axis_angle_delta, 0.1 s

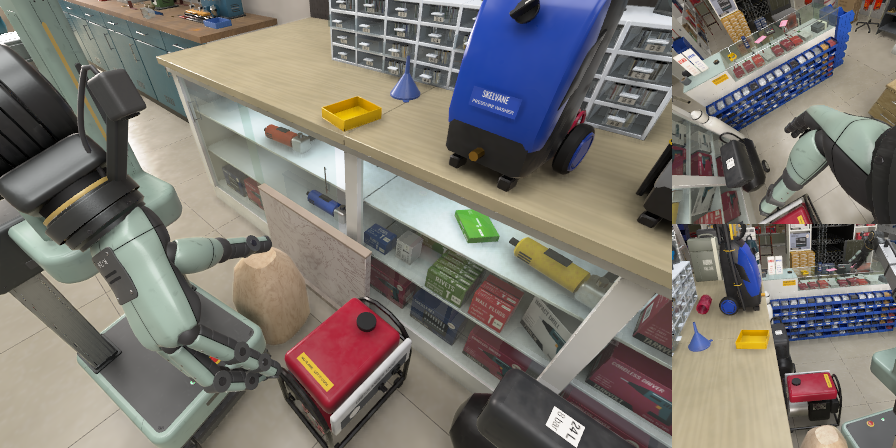R 776 -53 1174, 29 66 -69, 58 -70 -42, 96, tips 15 -12 123, 21 106 124, 4 106 125, -13 107 122. Camera 948 -162 1437, -44 60 -67, 83 56 -4

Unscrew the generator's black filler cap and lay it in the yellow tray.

position: 2.1 5.2 -9.2; rotation: -0.69 0.43 -0.58 7.4
